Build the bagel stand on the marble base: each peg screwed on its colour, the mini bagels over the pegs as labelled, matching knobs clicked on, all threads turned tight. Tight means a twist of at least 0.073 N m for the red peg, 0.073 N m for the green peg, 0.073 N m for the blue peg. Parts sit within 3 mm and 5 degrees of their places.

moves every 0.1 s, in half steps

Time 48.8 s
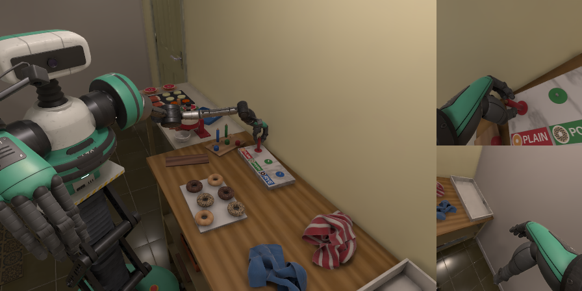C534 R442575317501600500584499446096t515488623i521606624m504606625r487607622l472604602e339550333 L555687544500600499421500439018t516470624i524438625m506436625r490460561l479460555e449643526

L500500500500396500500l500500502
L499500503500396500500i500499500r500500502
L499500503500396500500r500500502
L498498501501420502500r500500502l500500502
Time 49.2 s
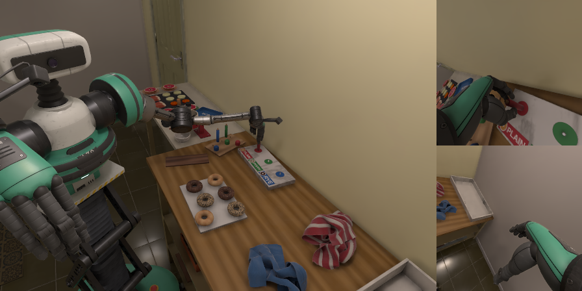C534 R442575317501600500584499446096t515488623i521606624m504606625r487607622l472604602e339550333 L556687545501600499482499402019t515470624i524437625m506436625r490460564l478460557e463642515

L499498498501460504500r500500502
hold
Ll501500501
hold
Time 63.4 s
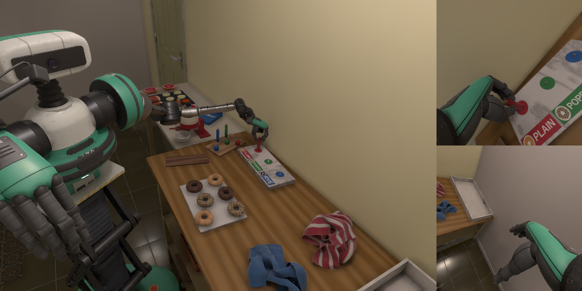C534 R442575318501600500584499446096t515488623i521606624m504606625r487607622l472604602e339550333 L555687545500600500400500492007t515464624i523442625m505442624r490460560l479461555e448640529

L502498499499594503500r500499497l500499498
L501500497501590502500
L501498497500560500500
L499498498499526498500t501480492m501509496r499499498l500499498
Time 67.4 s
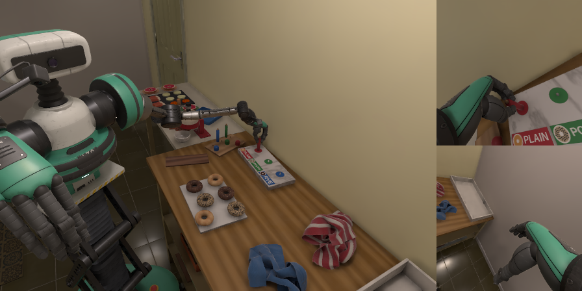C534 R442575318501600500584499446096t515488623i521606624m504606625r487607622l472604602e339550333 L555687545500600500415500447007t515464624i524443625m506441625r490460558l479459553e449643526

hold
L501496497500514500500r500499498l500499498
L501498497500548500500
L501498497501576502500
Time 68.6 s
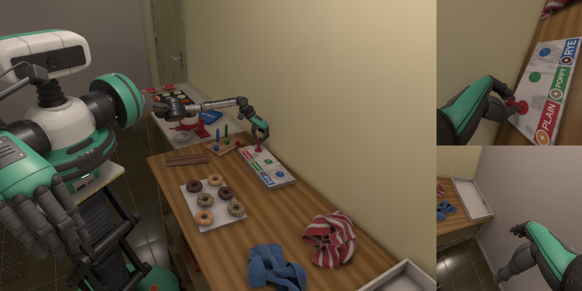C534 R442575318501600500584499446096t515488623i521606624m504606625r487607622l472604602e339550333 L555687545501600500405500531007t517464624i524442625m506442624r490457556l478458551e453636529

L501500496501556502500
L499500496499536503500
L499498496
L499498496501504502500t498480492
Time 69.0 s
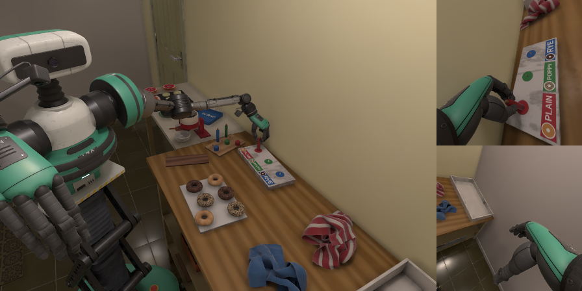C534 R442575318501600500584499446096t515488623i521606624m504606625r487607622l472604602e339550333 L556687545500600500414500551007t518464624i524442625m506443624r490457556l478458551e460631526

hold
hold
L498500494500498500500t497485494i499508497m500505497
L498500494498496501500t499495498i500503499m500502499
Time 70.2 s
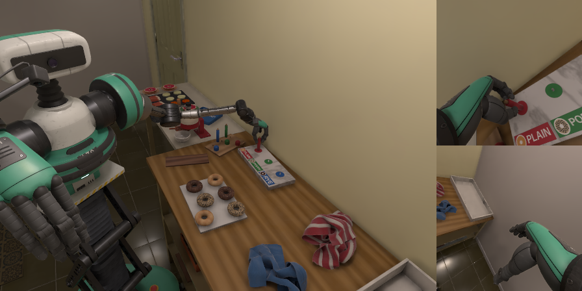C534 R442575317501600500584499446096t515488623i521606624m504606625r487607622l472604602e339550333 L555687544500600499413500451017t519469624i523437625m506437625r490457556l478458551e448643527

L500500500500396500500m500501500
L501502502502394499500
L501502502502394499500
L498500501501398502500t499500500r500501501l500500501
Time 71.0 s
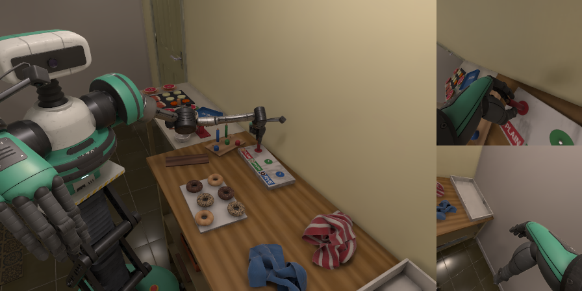C534 R442575317501600500584499446096t515488623i521606624m504606625r487607622l472604602e339550333 L555687544501600500492500400018t516470624i523437625m506437625r490459562l478459555e467641511

L498500501r500500504l501502504
Lr500500502
Lt499499500m500501500r500500502l501501504
L502500499500502500500t499496500i500503500m500504500
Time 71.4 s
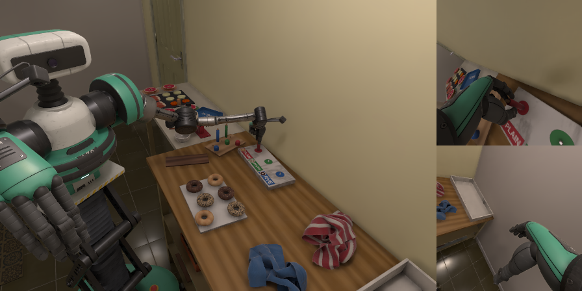C534 R442575317501600500584499446096t515488623i521606624m504606625r487607622l472604602e339550333 L555687544500600500492500400018t515469624i523436625m506437625r490460565l479461559e467641510

hold
L500500500500502500500t500496500i500504500m500504500
L500500500500504500500t500496500i500504500m500504500
L500498500500524500500t500498500i500500501m500501500
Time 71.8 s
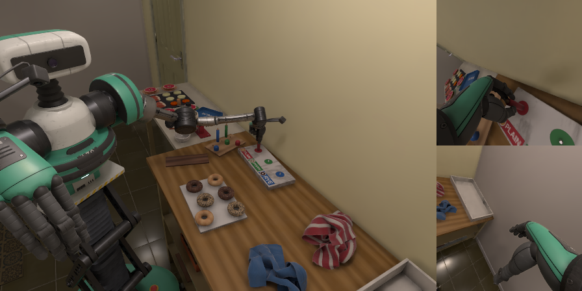C534 R442575317501600500584499446096t515488623i521606624m504606625r487607622l472604602e339550333 L556687544500600500488500401010t515466625i524440625m506441625r490460566l479461560e467641511

L500498500500550500500t501494498i499502499m500502499l500500499
L500500500500566500500t501485495i499506498m500506497r500500497l501500497
L500498500501572502500t501484494i499508497m500507497
L502498499501574502500t500487495i499507497m500506497r500500497
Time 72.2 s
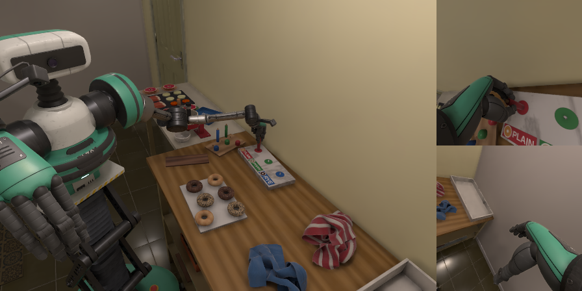C534 R442575317501600500584499446096t515488623i521606624m504606625r487607622l472604602e339550333 L555687545499600501444500417007t517463624i524440625m506442625r490460563l479461557e457644519

L504498499498572501500t499485495i499508497m500507497r500500497l501500497
L503496497499550498500t498484494i498509497m500507497
L503496497499522498500t497482493r500500497
Lt497481492i498510497m500509496r500499497l500500498
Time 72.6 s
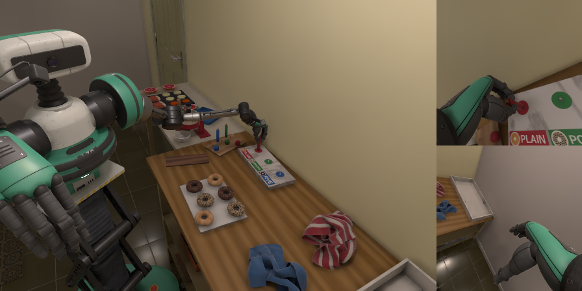C534 R442575318501600500584499446096t515488623i521606624m504606625r487607622l472604602e339550333 L555687545500600500422500437007t519463624i523441625m506443625r490460560l479461555e451644524

Lt496481492l500500498
Lr500499497l500499498
L501498497500504500500t495481492l500499498
L501498497500534500500
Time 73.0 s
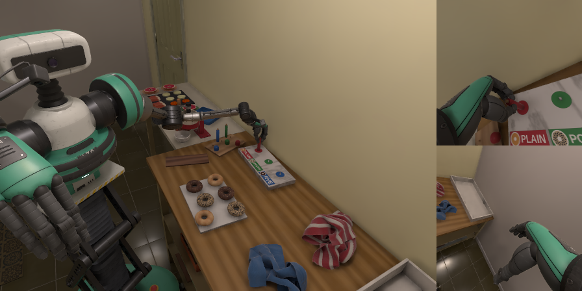C534 R442575318501600500584499446096t515488623i521606624m504606625r487607622l472604602e339550333 L555687545500600501420500440006t519463624i524441625m505442625r490459557l479460552e451644524

L503498497499570503500r500499499l500499499
L503498497499590503500
L501498497500590500500
L501498497499562498500t493482492i498512495r499499499l500499499
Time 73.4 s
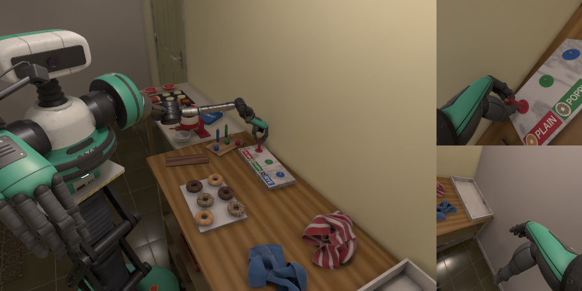C534 R442575318501600500584499446096t515488623i521606624m504606625r487607622l472604602e339550333 L555687545500600500400500496005t518462623i524439626m505445624r490458557l478459551e449641529

hold
L503496495500506500500t493482492m500504497
hold
L500496494500504500500t505483494i497513495m500504498r500499500
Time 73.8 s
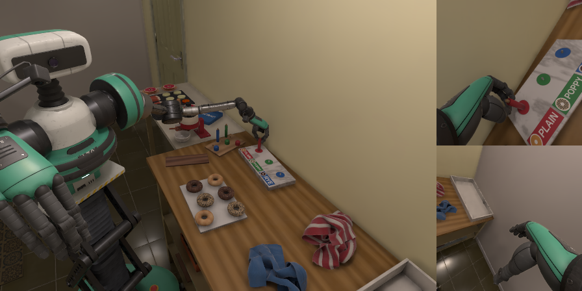C534 R442575318501600500584499446096t515488623i521606624m504606625r487607622l472604602e339550333 L556687545501600501400501501000t506459621i524441625m505447623r489457556l478458551e449640529

L499498492499526503500t509486496
L499498492499552504500t510486496i497513496
L499498492499568504500t511485495i497514495
L498500494501568502500
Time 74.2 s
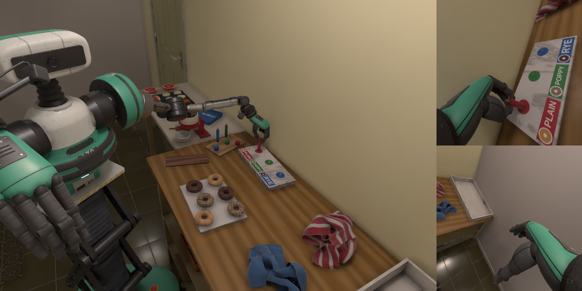C534 R442575318501600500584499446096t515488623i521606624m504606625r487607622l472604602e339550333 L556687544500600500408500538001t509460622i524440625m506448623r490457556l478458551e455635528

L498500494501546502500
L496500495499520503500t509486495i498514495m500504498
Lt509487496i498513495m500503499
Lt509488496
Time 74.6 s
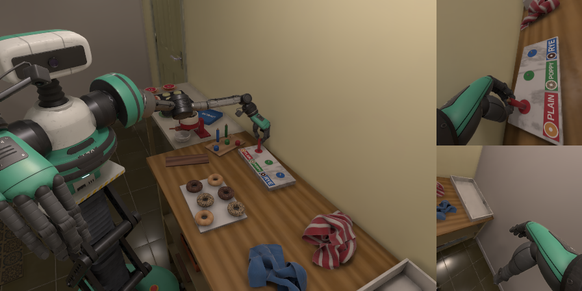C534 R442575318501600500584499446096t515488623i521606624m504606625r487607622l472604602e339550333 L557687544501600500414501551001t511461623i524440625m506449623r490457556l478458551e461631525

Lm500502499
Lt506491498i498509497m500501500
Lt502497499i499503499
L496496493t500501500i500499500m500499500
L496480495i500498500m500498500
L494462496501496502500t501501500i500498500m500497500
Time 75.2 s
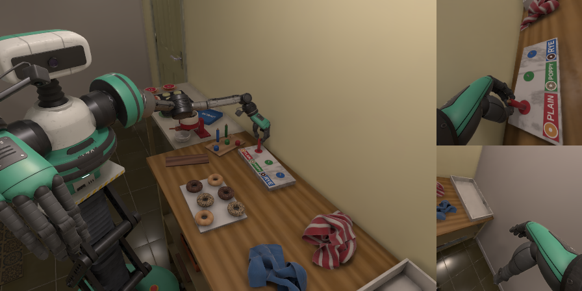C534 R442575317501600500584499446096t515488623i521606624m504606625r487607622l472604602e339550333 L556685544501600500414500551005t509464623i524439626m506448623r490457556l478458551e461631526

L482448502500478500500t501501500i500497500m500497500e458522525
L466442513498458501500t502505500i500495500m500493500r500501501l500501501e434536528
L442452530498440501500t503511501i500491500m500487502r500500503e414548526
L419470542500426500500t503511501i500494500m500487502r500501504l500501504
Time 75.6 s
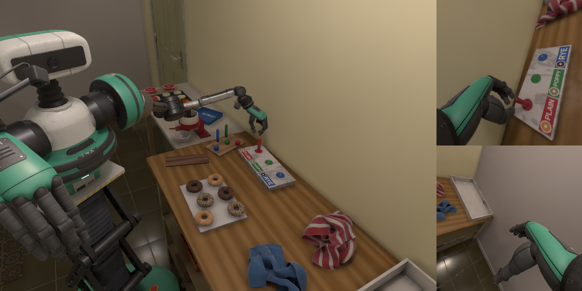C534 R442575317501600500584499446096t515488623i521606624m504606625r487607622l472604602e339550333 L550674547500600500404500527016t512468624i524433626m506440623r490457557l478459551e448637531

L400488554500418500500t503508501i500497500r500503505
L395496558500416500500m500496501r500502506l501501506
L394502556498418501500r500500504
L396506556498418501500m500499500r500499503l501501504
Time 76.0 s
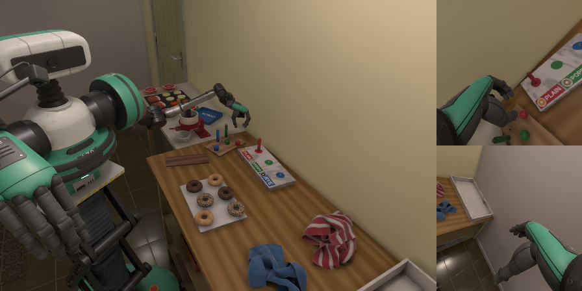C534 R442575317501600500584499446096t515488623i521606624m504606625r487607622l472604602e339550333 L529672558501600500405501468030t514476625i524430626m506431625r490459564l478460557e427649531

L398512555501418502500r500500502
L398518555501418502500
L410528547501428502500
L432538535499446503500l500500501
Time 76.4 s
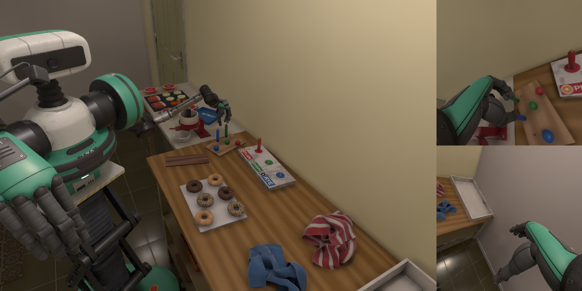C534 R442575317501600500584499446096t515488623i521606624m504606625r487607622l472604602e339550333 L508675570501600500437501422031t514476625i524430626m506431625r490459565l479461559e416656525

L460534520499468503500
L484520508
hold
hold
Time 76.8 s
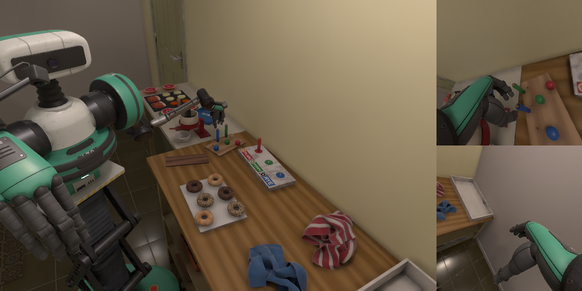C534 R442575317501600500584499446096t515488623i521606624m504606625r487607622l472604602e339550333 L503680573500600500449500414031t514476625i524430626m506431625r490459566l478461560e414658523

L501506497t501499500i500501500
L501528496m500501500
L500550494i500501500e488508489
L500554494
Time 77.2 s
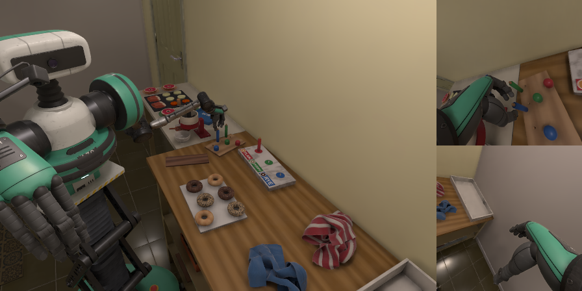C534 R442575317501600500584499446096t515488623i521606624m504606625r487607622l472604602e339550333 L503685572500600500449500414029t515475625i524431626m506431625r490459566l478461560e413659522

L499546498
L500526500
hold
hold
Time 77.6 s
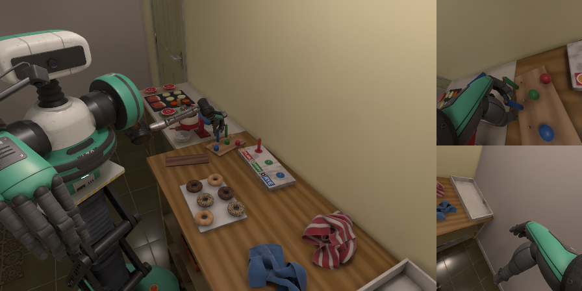C534 R442575317501600500584499446096t515488623i521606624m504606625r487607622l472604602e339550333 L503691571500600500449500414029t515475625i524431626m506432625r490459566l478461560e412660520

hold
L499496498500498500500t500494500i500506500m500505500
L499492498t500488500i500512500m500511500
Lt500496499i500502500m500501500l501500499
L502496499t500492498i499504499m500503499r500500497l501500497
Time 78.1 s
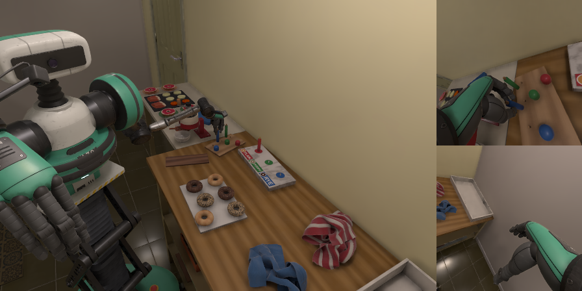C534 R442575317501600500584499446096t515488623i521606624m504606625r487607622l472604602e339550333 L503690571500600500450500414013t515467625i524439626m506439625r490459566l478461560e412660520

Lt500497500i500503500m500503500r500500501l501500500
Lt500498500i500503500m500502500r500500501
Lt500496499i500504499m500503499r500500499l500500499
L500498500i499502499m500501499r500500497
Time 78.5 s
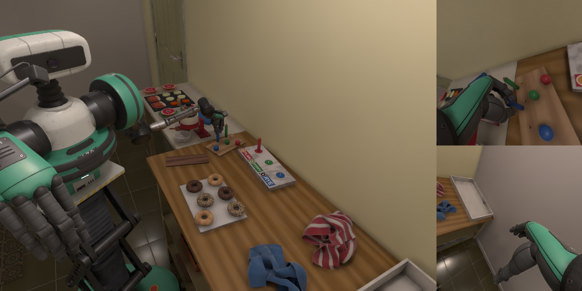C534 R442575317501600500584499446096t515488623i521606624m504606625r487607622l472604602e339550333 L503690571500600500450500414011t515466624i524441625m506439625r490459565l479461559e413660520

L500482500t500494498i499503499m500503499
L503462497500502500500t500496499r500500497l500500497
L518448479t500497499r500500497
L537444460l500499498
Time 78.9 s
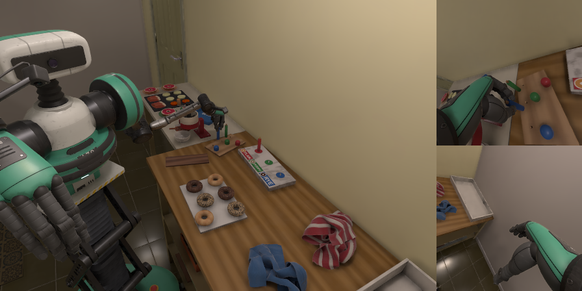C534 R442575317501600500584499446096t515488623i521606624m504606625r487607622l472604602e339550333 L505684570500600500449500414009t515465624i523442625m506439625r490460561l479461555e414659522

L558452439r500499498e547490510
L570466426e557490506
L575480420e561492501
L575488420t500495499m500503499l500500499e564492496
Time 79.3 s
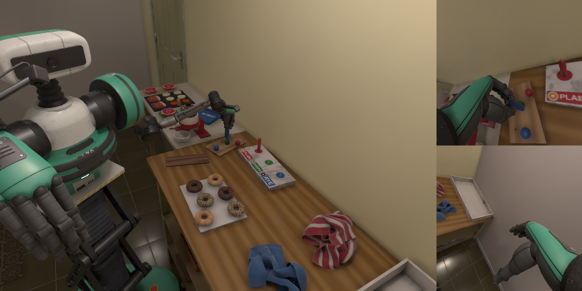C534 R442575317501600500584499446096t515488623i521606624m504606625r487607622l472604602e339550333 L518676555500600500449500414009t515465624i523442625m506439625r490459560l478460554e426657523

L575492420t500494499r500499499l500499499e566490491
L575494420l500499498e568488488
L575496420499500498500r500499498
L575500420m500504499
